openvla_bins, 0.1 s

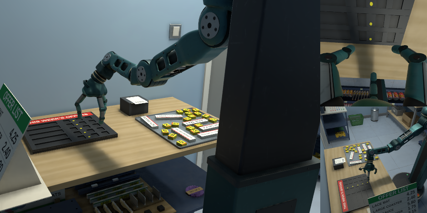R -270 40 1325, -6 95 30, 99 3 11, 100, tips 0 -59 153, 50 29 153, -50 29 153. Base. Camera 1377, 5 -95 -32

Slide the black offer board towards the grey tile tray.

129 129 130 127 131 128 172 128 128 128 128 128 128 128 128 128 128 128 128
